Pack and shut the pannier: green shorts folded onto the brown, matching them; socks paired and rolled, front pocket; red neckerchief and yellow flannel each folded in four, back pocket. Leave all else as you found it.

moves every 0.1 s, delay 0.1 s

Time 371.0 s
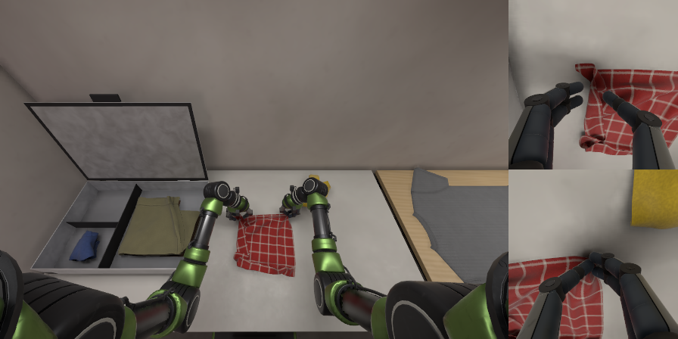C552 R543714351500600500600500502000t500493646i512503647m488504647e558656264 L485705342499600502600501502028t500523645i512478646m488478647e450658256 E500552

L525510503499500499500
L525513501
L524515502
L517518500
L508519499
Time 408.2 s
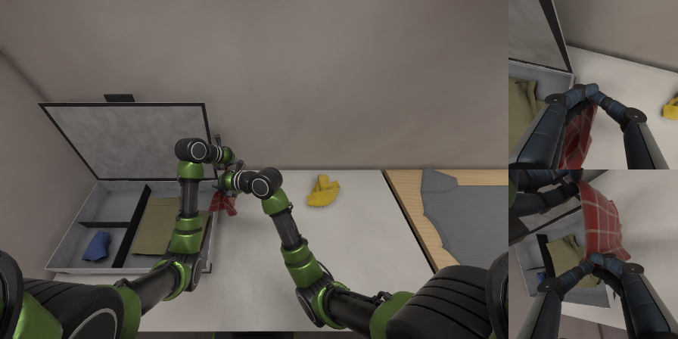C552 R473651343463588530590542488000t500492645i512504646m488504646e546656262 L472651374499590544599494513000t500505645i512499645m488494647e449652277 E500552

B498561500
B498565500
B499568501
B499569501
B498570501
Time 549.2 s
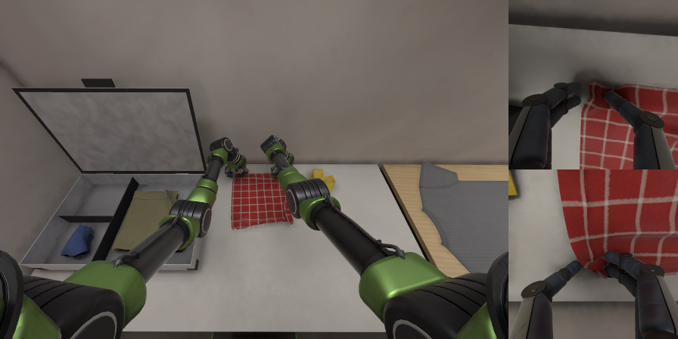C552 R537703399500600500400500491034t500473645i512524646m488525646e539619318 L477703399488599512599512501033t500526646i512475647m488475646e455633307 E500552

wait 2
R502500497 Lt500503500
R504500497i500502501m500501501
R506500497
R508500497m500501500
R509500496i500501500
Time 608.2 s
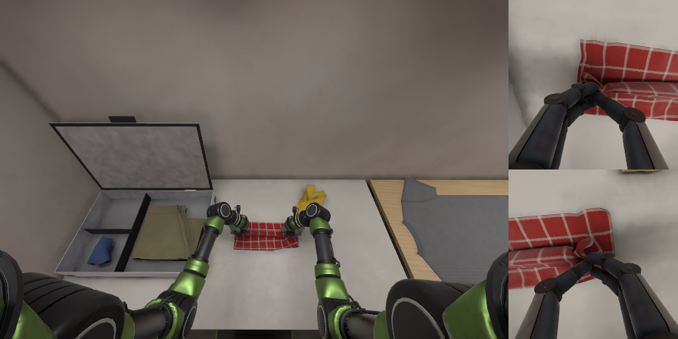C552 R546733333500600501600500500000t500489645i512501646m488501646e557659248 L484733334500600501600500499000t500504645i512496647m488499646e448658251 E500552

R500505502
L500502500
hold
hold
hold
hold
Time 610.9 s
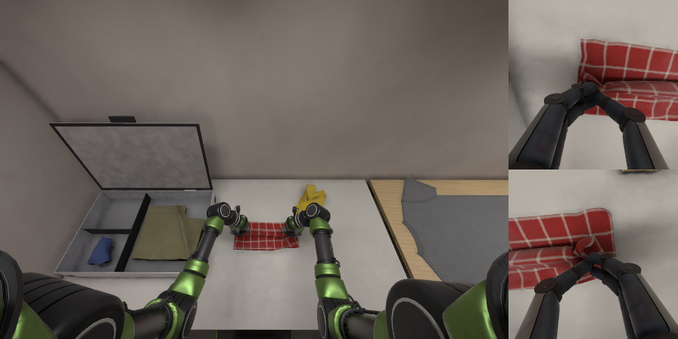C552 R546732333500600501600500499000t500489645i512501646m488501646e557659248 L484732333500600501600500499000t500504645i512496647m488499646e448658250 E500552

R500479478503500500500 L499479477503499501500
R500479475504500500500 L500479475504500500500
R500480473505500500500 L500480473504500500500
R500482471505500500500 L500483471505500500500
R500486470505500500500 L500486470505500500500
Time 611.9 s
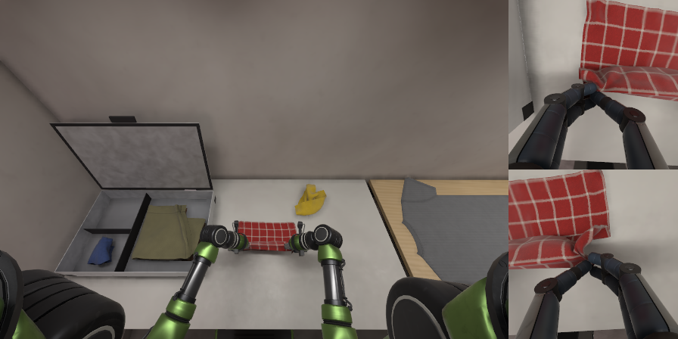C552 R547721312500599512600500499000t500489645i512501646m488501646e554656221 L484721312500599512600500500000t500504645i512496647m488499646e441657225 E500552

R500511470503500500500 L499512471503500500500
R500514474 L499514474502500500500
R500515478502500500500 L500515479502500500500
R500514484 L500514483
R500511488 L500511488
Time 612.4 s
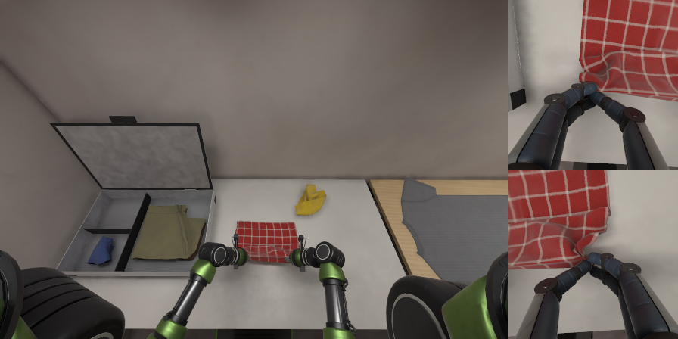C552 R547727300500599517600500499000t500489645i512501646m488501646e552651208 L484727301499599517600501500000t500504645i512496647m488499646e434653214 E500552

R500507493 L500507492
hold
L500501499
hold
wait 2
R501498503 L499498503
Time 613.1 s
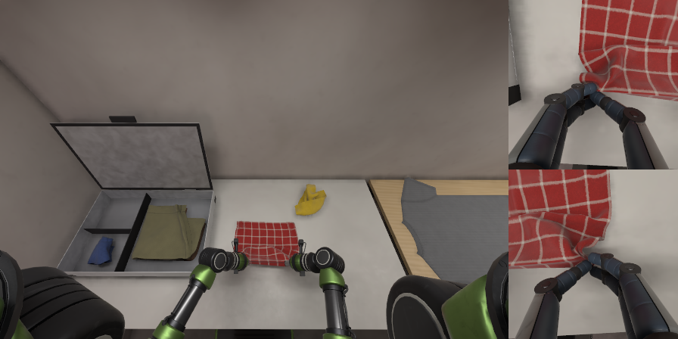C552 R547729299500599517600500499000t500489645i512501646m488501646e551651207 L484729299499599517600501500000t500504645i512496647m488499646e433653213 E500552

R501496505 L499496506
R501493510 L500493511
R501492512499500500500 L500492515
R501492516 L500491519499500500500
R501492519498500499500 L499492521
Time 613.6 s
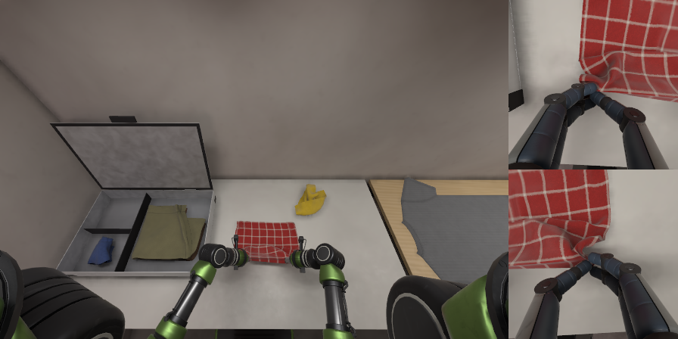C552 R547726302500599516600500499000t500489645i512501646m488501646e552652210 L484727303500599516600501500000t500504645i512496647m488499646e436654216 E500552

R500493521498500499500 L499493523498500500500
R500494523498500500500 L499495523498500500500
R500496523498500500500 L500496523498500500500
R500497524498500500500 L500497523497500500500
R500499523497500500500 L500499523497500500500
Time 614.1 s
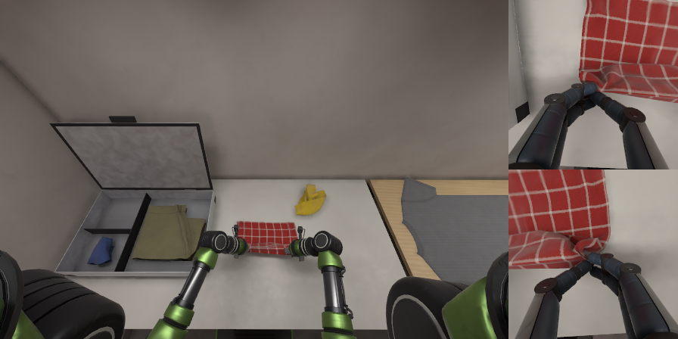C552 R547724312500599513600500499000t500489645i512501646m488501646e554655219 L484725313500599513600500499000t500504645i512496647m488499646e440657224 E500552

R500501523496500500500 L499501524496500500500
R501505523496500500500 L500504523496500500500
R501507523496500500500 L500507523496500500500
R501510522495500500500 L500509521496500500500
R500511521495500500500 L499511520496500500500
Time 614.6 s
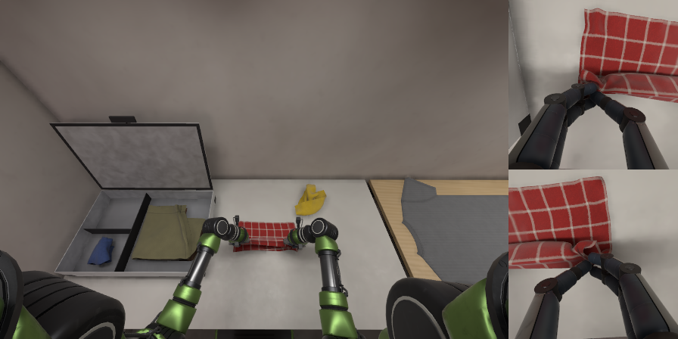C552 R547727321500600508600500499000t500489645i512501646m488501646e556658232 L484727322500600508600500499000t500504645i512496647m488499646e445658235 E500552

R500513519496500500500 L499512519496500500500
R500513517496500500500 L499513518496500500500
R500513515497500500500 L500514516496500500500
R500513513497500500500 L500513513
R500511510 L500511510498499500500
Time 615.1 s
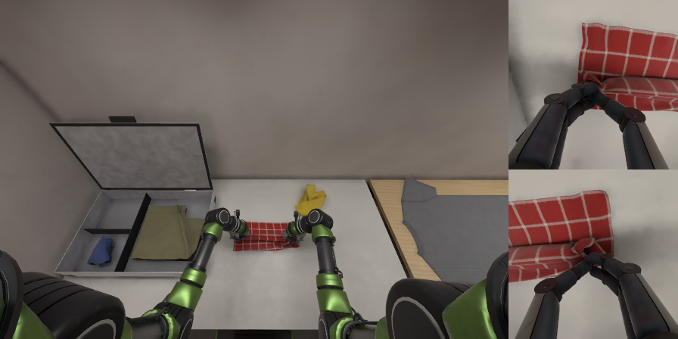C552 R547732328500600502600500499000t500489645i512501646m488501646e557659241 L484732329500600502600500499000t500504645i512496647m488499646e447659244 E500552

R500509507498500500500 L499508507498499500500
L499505503
R500502501
hold
hold
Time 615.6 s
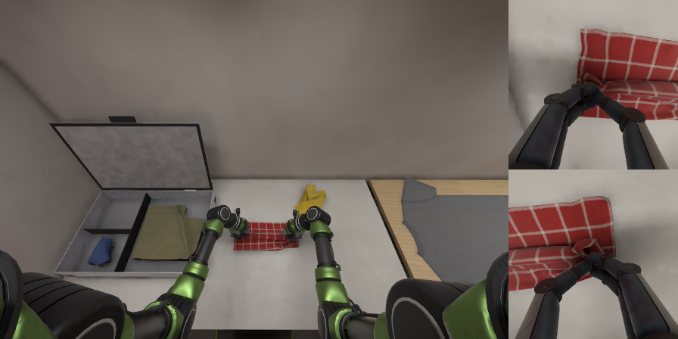C552 R547735330500600500600500499000t500489645i512501646m488501646e557659246 L484735331500600500600500500000t500504645i512496647m488499646e448659249 E500552

hold
R500500501 L500501501
R500501502 L500502504
R500502504 L499503507
R501504506 L499504509
R501505508 L499505510501501500500
R501506509501500500500 L500506511
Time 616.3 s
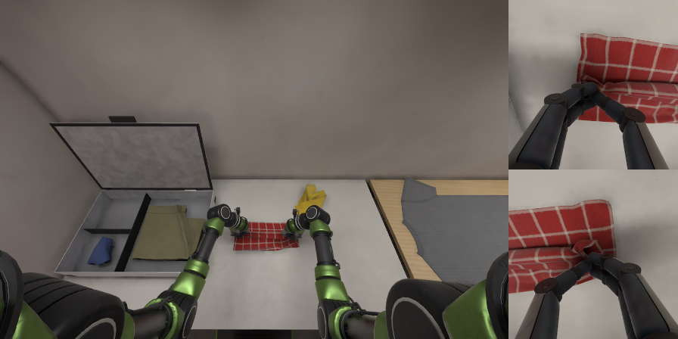C552 R547735331500600500600500499000t500489645i512501646m488501646e557659248 L484736333500600500600500500000t500504645i512496647m488499646e448658251 E500552

R501506509 L499506510
R501506508 L499506509
R501505506 L499504507
R501504504 L499504505
hold
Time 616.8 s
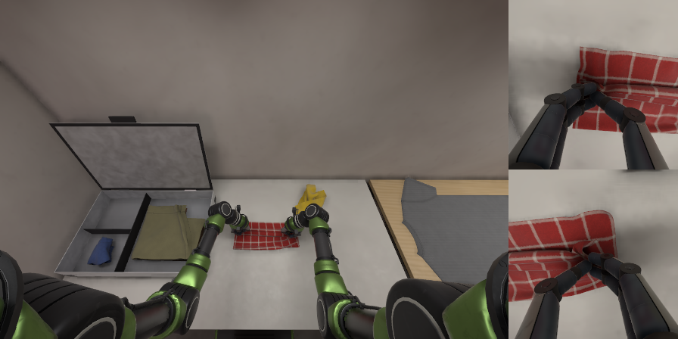C552 R547738335500600500600500499000t500489645i512501646m488501646e558658252 L484738337500600501600500499000t500504645i512496647m488499646e449658256 E500552

hold
hold
R500500499
hold
R500500499500500499500
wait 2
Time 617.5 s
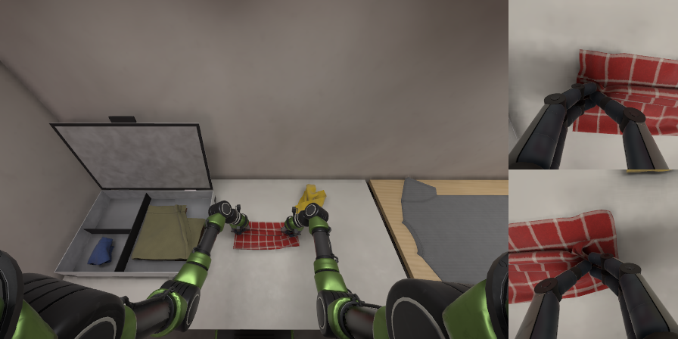C552 R547739336500600500600500499000t500489645i512501646m488501646e558658253 L484739338500600501600500499000t500504645i512496647m488499646e450658257 E500552

hold
Rt500509496i500495497m500495497 Lt500490495i500509495m500505497
Rt500499499i500507500m500508500 Lt500504499i500496498m500493500
Rt500486500i500520500m500521501 Lt500518501i500486499m500481501
Rt500482501i500524500m500525501 Lt500521501i500481500m500476501
Ri500520501m500520501 Lt500521501i500479501m500480501
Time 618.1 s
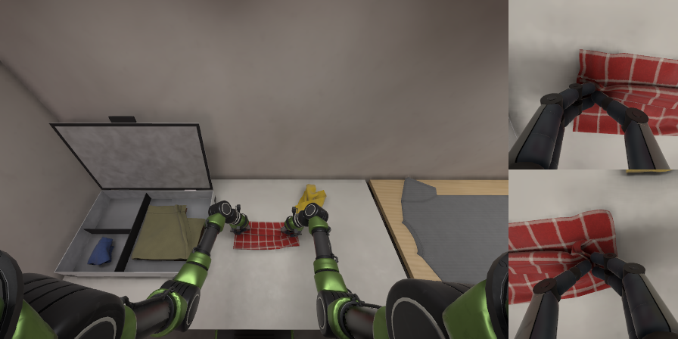C552 R547739336500600500600500499014t500482645i512513646m488513646e558658253 L483739338500600501600500499009t500514645i512489646m488488646e449658257 E500552

Lt500511500i500486500
Li500493500
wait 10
R500499499
hold
hold
R500495499t500493500i500506500m500506500 L500496499t500507500i500493500m500493500
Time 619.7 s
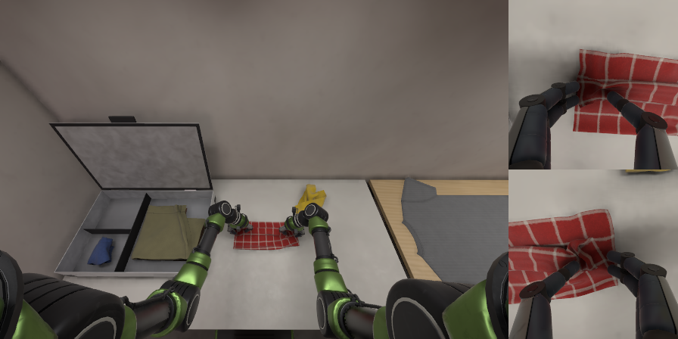C552 R547739336500600500600500499040t500471645i512528647m488528647e558658253 L484739338500600501600500499040t500529645i512472646m488472647e449658257 E500552

R499491498t500486500i500513500m500513500 L500491499t500513500i500487500m500487500
R499486498t500488500 L500486498m500488500
R499484496 L500483496
R499483495 L500483494
R499484492 L501485491
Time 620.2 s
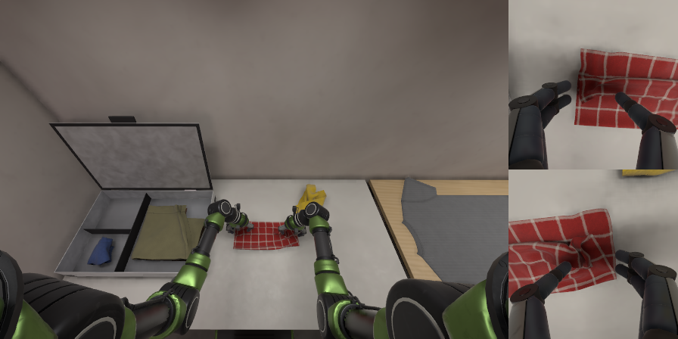C552 R547734335500600501600500499065t500458645i512540647m488540647e558658250 L484734338500600501600500499065t500542645i512460646m488460647e449658255 E500552

R496486489 L503487487
R494489485 L506489483
R492491484 L508491480
R492494482 L508493480
R493496485 L507495482
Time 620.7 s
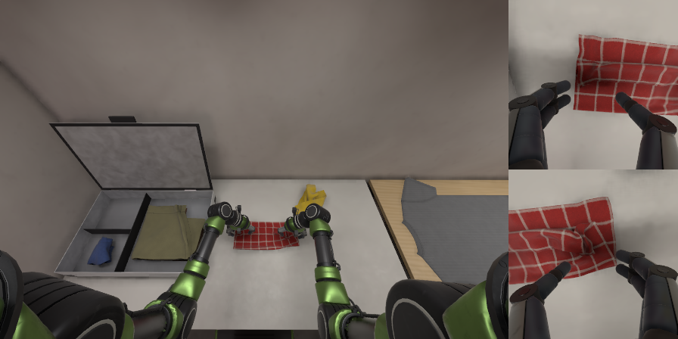C552 R545730330501600500600499499066t500458645i512541647m488541647e557659246 L486730332500600501600500499065t500542645i512460646m488459647e448658250 E500552

R494498487 L505498486
L503499491
hold
hold
hold
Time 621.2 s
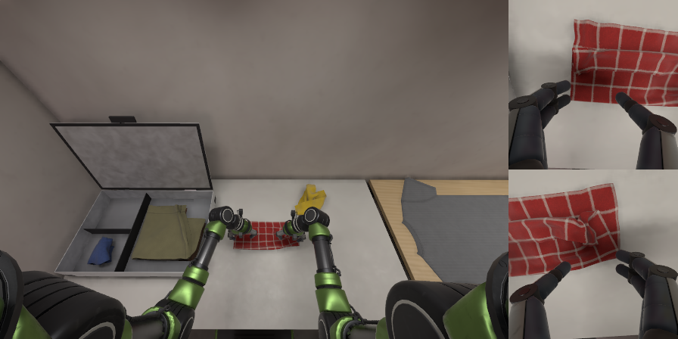C552 R543729327501600500600499499066t500458645i512541647m488541647e557659241 L487729328500600501600500499065t500542645i512460646m488459647e447659246 E500552

R497501498498500500500t500504500i500496500m500496500 L500501498498500500500t500496500i500504500m500504500
R494502497497500500500t500512500i500488500m500488500 L501503497496499500500t500488500i500512500m500512500
R490504497494500500500t500512500i500488500m500488500 L501506497494499500500t500488500i500512500m500512500
R487506498493499500500t500503499i500497499m500497499 L501508497493499500500t500496500i500503500m500503500
R487509498491499501500t500502500i500497500m500497500 L500510497491499500500t500498500i500502500m500502500
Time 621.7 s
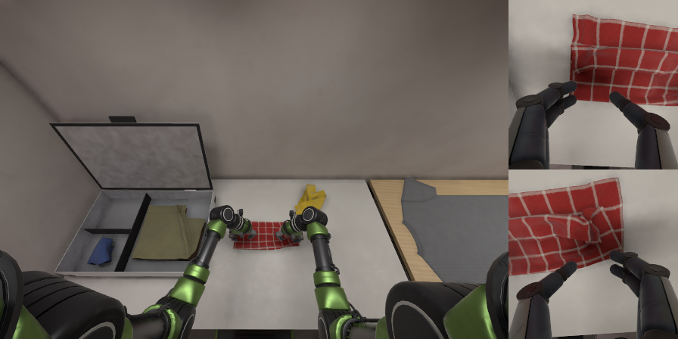C552 R541730326501600495600499500045t500469645i512530647m488531647e557659244 L488731327500600495600500500045t500531645i512470647m488469647e448659248 E500552

R488511499490499501500t500503500i500497500m500497500 L500511498490499500500t500496499i500503499m500503499
R490513498491499501500t500509499i500492499m500493499 L500513499491499501500t500490498i500508499m500509499
R492513499492499500500t500501500i500498500m500499500 L500513499492499501500t500498500i500501500m500502500
R495513499t500499500m500500501 L499513500t500494499i500505499m500505499
R497512499m500501501 L499512500t500504501i500498500m500498500
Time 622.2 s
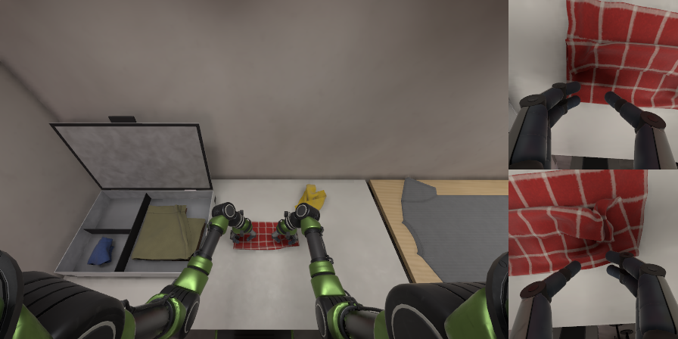C552 R537735325500599484600500501037t500473645i512526646m488527646e557659250 L488736326500599484600501501035t500526645i512473646m488474646e449658254 E500552

R499511500 L499511500i500498501
R499508500i500501500 L499508500m500497501
R500505500
L500502500
hold
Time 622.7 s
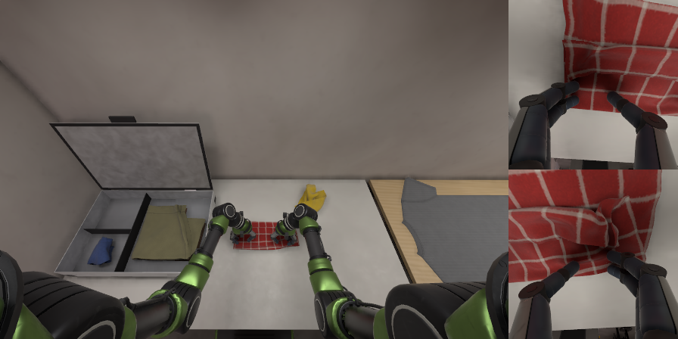C552 R536739326500598482600500501040t500471645i512528647m488528647e557658253 L487739327500598482600501501040t500529645i512472647m488472647e450658257 E500552

hold
hold
R499499501 L500499502
R499500504 L500499504
R500500508 L499499508
R501500512 L499500510
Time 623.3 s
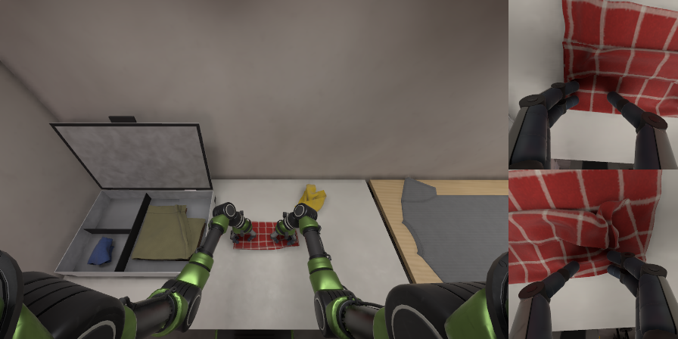C552 R536739327500598483600500501040t500471645i512528647m488528647e557658254 L488739328500598483600501501040t500529645i512472647m488472647e450658257 E500552

R501499514 L499500513500500499500
R501499516 L500499514
R501500515 L500499515
R502499516 L499499514
R502499515 L499499515
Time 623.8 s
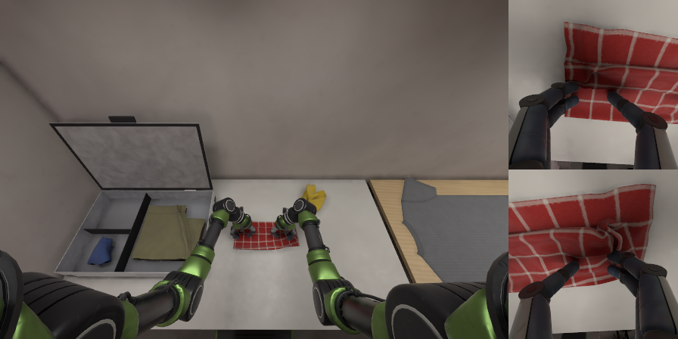C552 R537739333500598482600500501040t500471645i512528647m488528647e557657261 L487739334501598482600500501040t500529645i512472647m488472647e451656264 E500552

R503499516 L499499515
R503500515 L499499515
R505500515 L498499515
R506499515 L498499515
R507499515 L498499515
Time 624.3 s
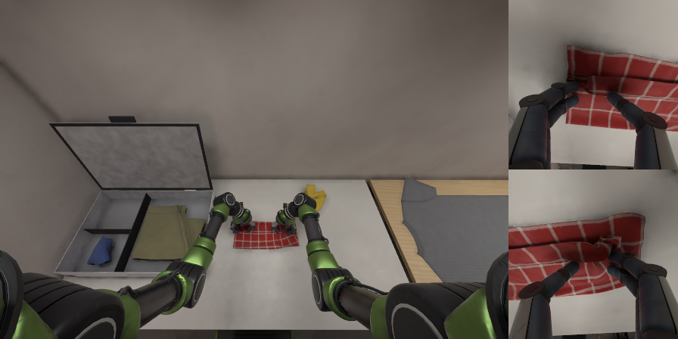C552 R538739340500598482600500501040t500471645i512528647m488528647e557656268 L487739340501598482600500501040t500529645i512472647m488472647e452654270 E500552

R507499515 L498500515
R507499515 L498499515
R507499514 L498499515
R507499515 L499499514
R507499514 L499499514
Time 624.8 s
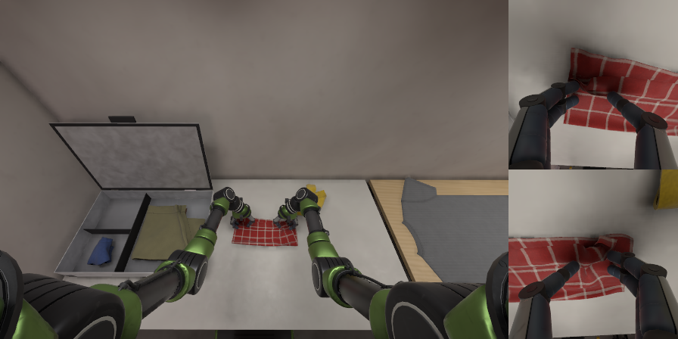C552 R541739346500598482600500501040t500471645i512528647m488528647e558653275 L486739347501598482600500501040t500529645i512472647m488472647e453652278 E500552

R507499515 L499499514
R507500514 L499499514
R506499515 L499499514
R506500513 L499499513
R505499512 L499499511
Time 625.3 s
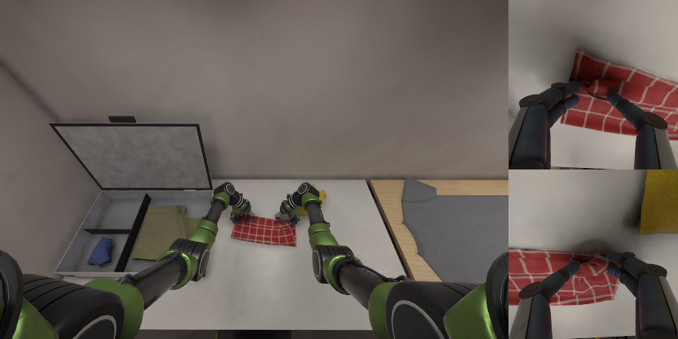C552 R544739352500598482600500501040t500471645i512528647m488528647e559650283 L486739353501598482600500501040t500529645i512472647m488472647e454648285 E500552

R505499509 L499499509
R504499506 L499499505
R502499503 L499499503
hold
hold
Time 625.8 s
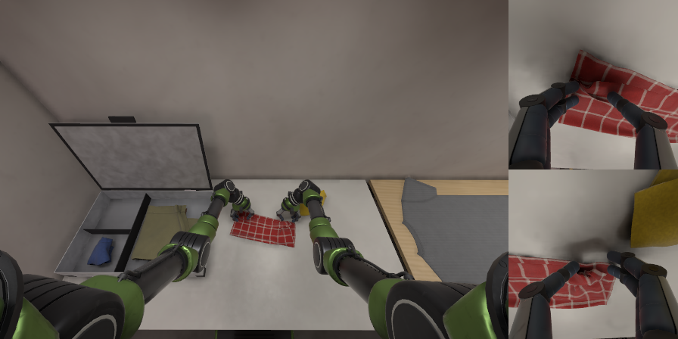C552 R545740355500598483600500501040t500471645i512528647m488528647e559648286 L485739356501598482600500501040t500529645i512472647m488472647e454647288 E500552

hold
R500493499t500496501i500504500m500504500
R500486499t500487501i500513500m500513500
R499480498501501501500t500481501i500519500m500520500 L500499499
R498478497502501500500t500485500
R491479493503503500500m500509499
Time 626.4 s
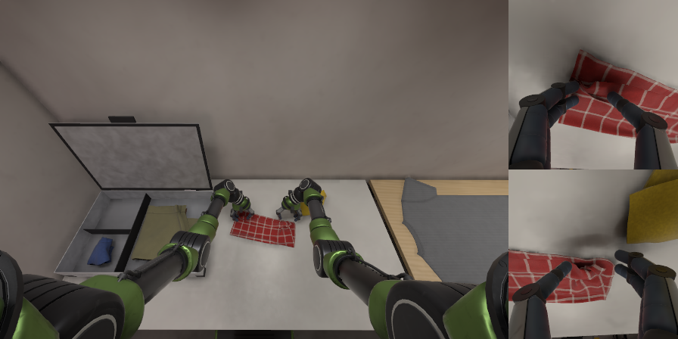C552 R545735355500599483600500501069t500456646i512542647m488542647e559649284 L485739356501598482600500501040t500529645i512472647m488472647e454647288 E500552

R482481488505504499500
R472485482506505500500
R465488478506505500500
R463492476506505500500
R464495475505505500500
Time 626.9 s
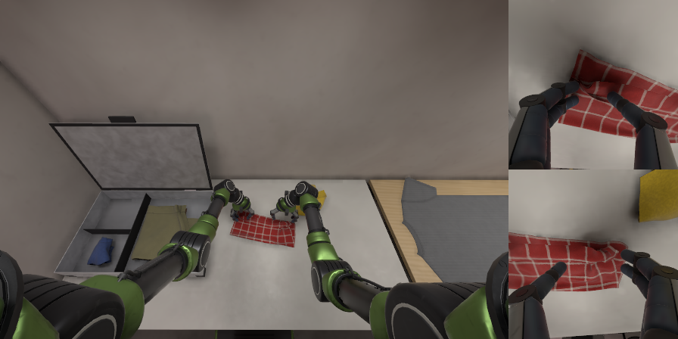C552 R536729350500600490600500495079t500452646i512547647m488548646e557654271 L485739356500598482600500501040t500529645i512472647m488472647e454647288 E500552

R465499474505505500500
R466502473504505500500
R467505472504505500500
R469507473504504500500
R474509476504504500500
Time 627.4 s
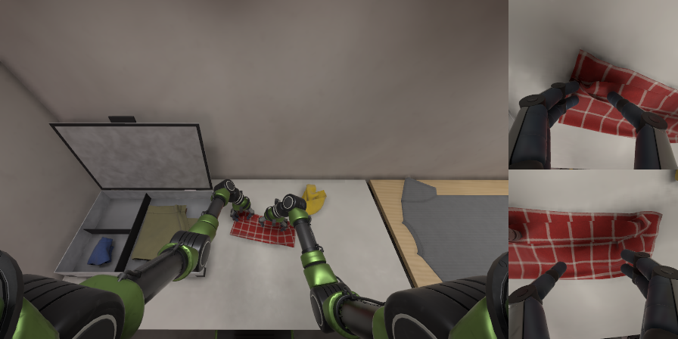C552 R521730338500600497599500487079t500452646i512547647m488548646e555658254 L485739356501598482600500501040t500529645i512472647m488472647e454646289 E500552

R481511481504504500500
R488517486
R494521492
R497522495
R499519497
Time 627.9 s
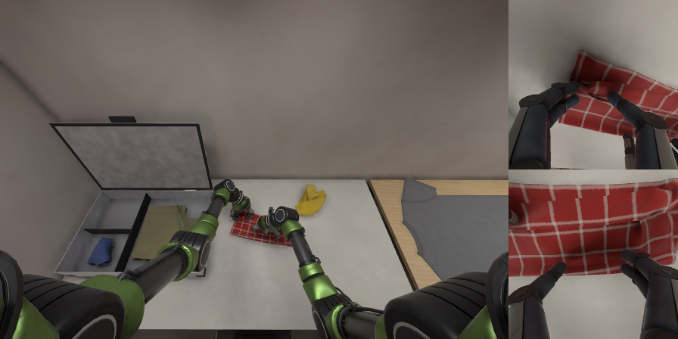C552 R516737333500600500599500484079t500452646i512547647m488548646e555659250 L485739356501598482600500501040t500529645i512472647m488472647e455646289 E500552

R500512498
hold
hold
hold
hold
R500500499
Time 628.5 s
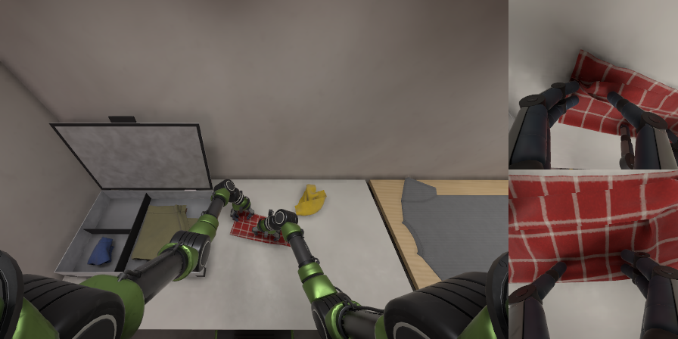C552 R516740333500600500599500484079t500452646i512547647m488548646e555658250 L485739356501598482600500501040t500529645i512472647m488472647e455646289 E500552

R500501499
hold
R500502499
R500502499
R500502499
R500502499
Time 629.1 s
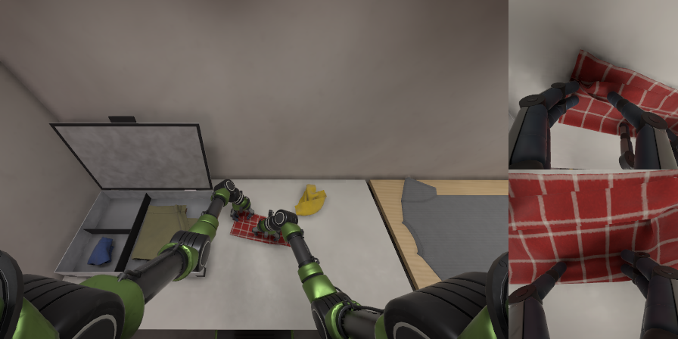C552 R516741333500600500599500484079t500452646i512547647m488548646e555658250 L485739356501598482600500501040t500529645i512472647m488472647e455646289 E500552

hold
hold
Ri500501500
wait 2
L500499501501501500500
R500501499t500499499 L500499503502502500500
L501500506504502500500
Rt500499500 L501500508505503500500
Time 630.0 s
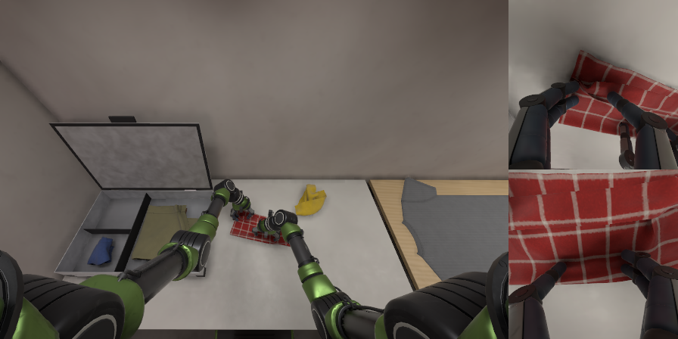C552 R516741333500600500599500484080t500451646i512548647m488548646e555658251 L485739356500599483600500501040t500529645i512472647m488472647e455646289 E500552

L501500510506503500500
L501499512507504500500
Rm500500501 L501499512507504499500
Rt500501500 L501499513507504499500
L501499513506504500500
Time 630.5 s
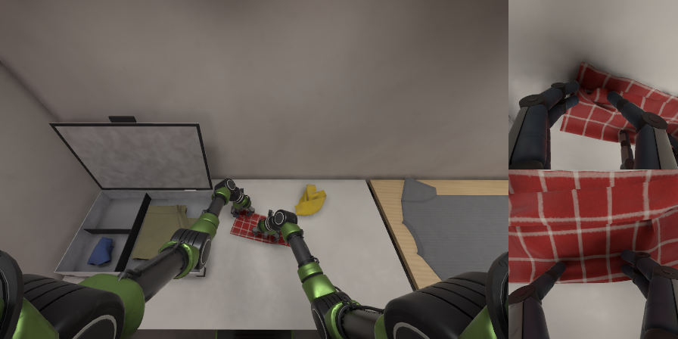C552 R516741333500600500599500484081t500450646i512548646m488548647e555658251 L486740362500600492600500495040t500529645i512472647m488472647e455645291 E500552

Ri500501500 L501500512505503500500
L502500512505503500500
L502499512505503500500
Rm500499500 L502499513505503500500
L501499512504503500500
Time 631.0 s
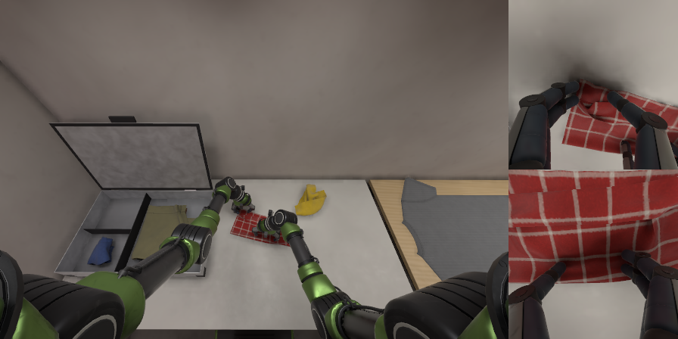C552 R516741333500600500599500484080t500451645i512548647m488548647e555658251 L486740367500600499600500491040t500529645i512472647m488472647e456644293 E500552

Ri500499500 L501499511504502500500
Ri500499500 L501499510503502500500
L501499507503502500500
L501499506
hold
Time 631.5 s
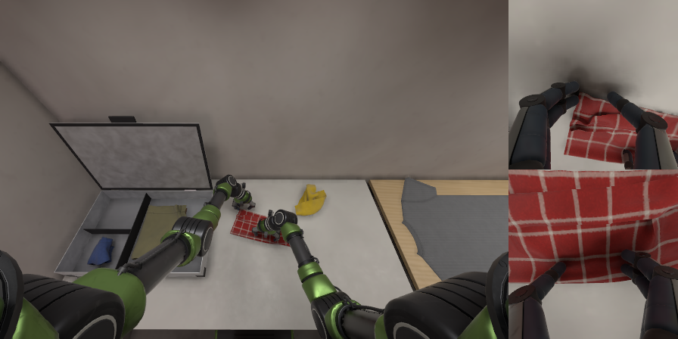C552 R516741333500600500599500484080t500451645i512548646m488548647e555658251 L487740372500600504599501487040t500529645i512472647m488472647e456640298 E500552

Ri500500501
hold
hold
R500496499500499501500t500508500i500492500m500492500 L500493498500498500500t500492500i500505500m500505500
R500490499500497501500t500512500i500489500m500488500 L500487497500496500500t500490500
R500485499500494501500t500512500i500489500m500488500 L500481495501494500500t500495500i500505500m500505500
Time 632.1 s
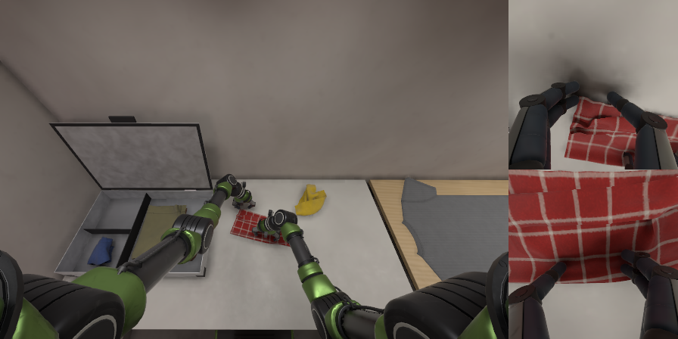C552 R516740333500600500599500484072t500455646i512544647m488544647e555658250 L487739373500600505599501488034t500525645i512474647m488474647e456641296 E500552

R500482499500492501500t500512500i500488500m500488500 L500480493501491500500t500496500i500505500m500505500
R502485499501488500500t500512500i500488500m500488500 L499483490500489499500i500505500m500505500
R504488500501484500500t500512500i500487500m500488500 L498487489499486499500i500502500m500501500
R506492502502481500500t500512500i500487500m500488500 L497491488498485499500t500493498i500505498m500505498
R508494503502479500500t500503499i500497499m500497499 L497493487498485500500t500498499i500502499m500502499
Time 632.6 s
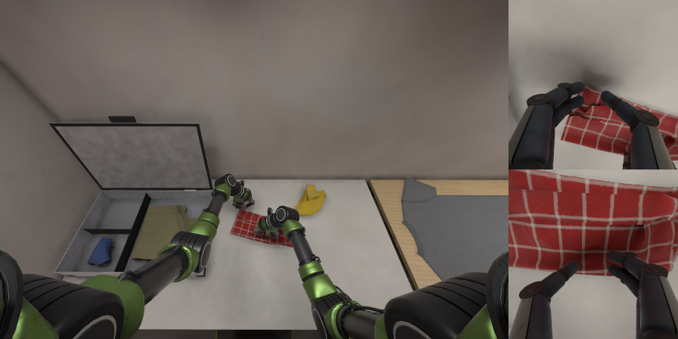C552 R516735333499600501600501499035t500474646i512526647m488526647e555658251 L487732370500600505600500502022t500519645i512480647m488480647e454648285 E500552

R511495504502479499500t500509497i500493498m500493498 L496494486498485500500t500495499i500505499m500505499
R513495504502479499500t500501500i500498500m500499500 L496495485498485500500t500503501i500500501m500500501
R514496504502479499500t500505499i500495499m500496499 L495496484499485499500
R514497504501480499500t500507498i500493498m500494499 L495497484499485499500t500504501
R513498505501480499500t500499500i500499500m500501500 L496498484499485499500
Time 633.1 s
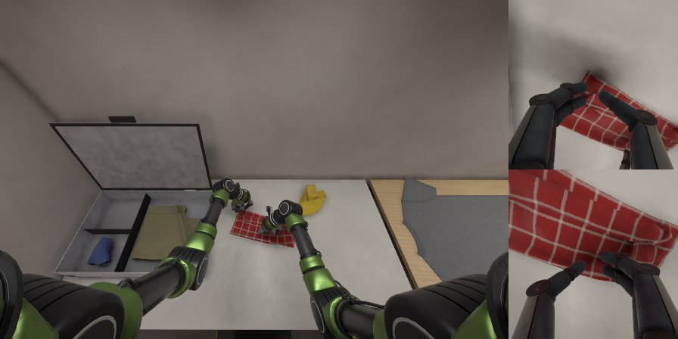C552 R521733335499600504597500526022t500481644i512519646m488520646e555658254 L485730365500600502598500522017t500517645i512483646m488483646e453652277 E500552

R512498504501480499500t500502500i500498500m500498500 L496498486498484500500
R512499505501479499500t500496502i500502501m500501501 L498499485499484500500
R512499505501479499500t500501500i500499500m500499500 L498500485499483500500
R512500505500479499500t500505498i500496499m500495499 L498501484500483500500
R512500505500480499500t500498501i500501501m500500501 L498501484500483500500
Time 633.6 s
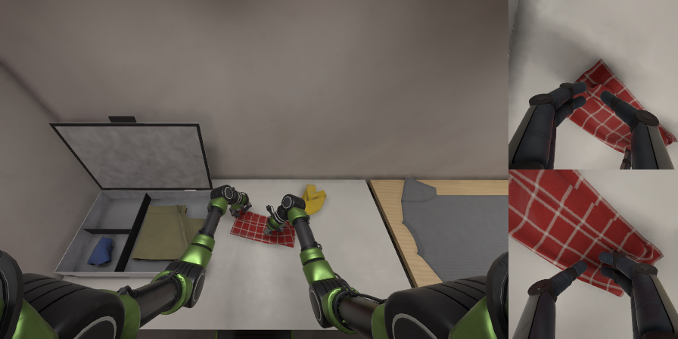C552 R526733337499600505585498553018t500483645i512517646m488518646e555657260 L484730359500600500590500543019t500519645i512482647m488482646e452655268 E500552

R512501506500480499500 L499502484500483500500
R512502506500480499500i500503501m500503501 L499503485500483500500
R511502506500479498500 L499504486500483500500
R510503504500479498500 L499505487500483500500
R507503504500479498500 L500506490501484500500
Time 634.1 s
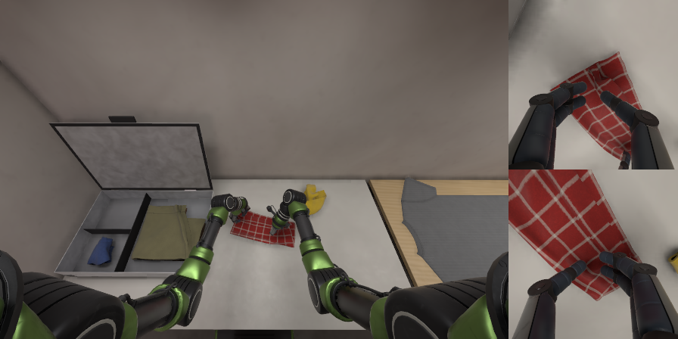C552 R531733340499600505566497575020t500481645i512517646m488518647e554656267 L483731353500600500577500564019t500519645i512482647m488482646e451657259 E500552

R505505502500480499500 L500508492501484500500
R502509501498482499500 L500513495501487500500
R501514500496485499500 L500517498500490500500
R500516500496489499500 L500519498500493500500
R500515500496492500500 L500517499
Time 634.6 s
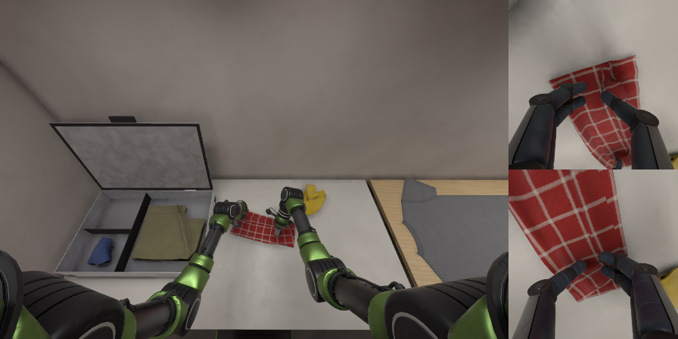C552 R533736341499600504543497590020t500481645i512518647m488518647e553654274 L483736350500600500562500578019t500519645i512482647m488482646e450658256 E500552

R500510500498495500500 L500511499
L500505499500499500500
hold
hold
hold
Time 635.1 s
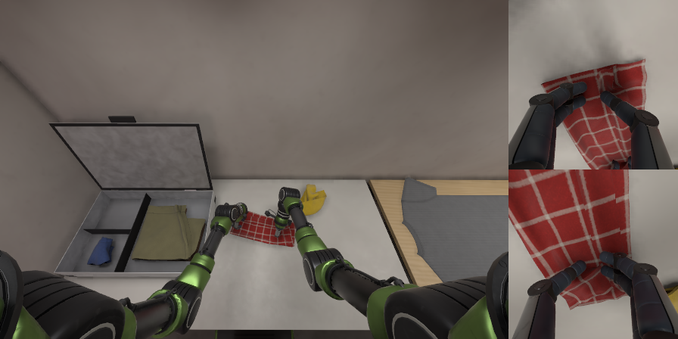C552 R533741341499600500536500593020t500481645i512518646m488518646e552652278 L483740350500600500559500581019t500519645i512482647m488482646e451658256 E500552

hold
R500500499
L500500500
hold
L500501499
R500501499i500501500 L500501499
L500502499
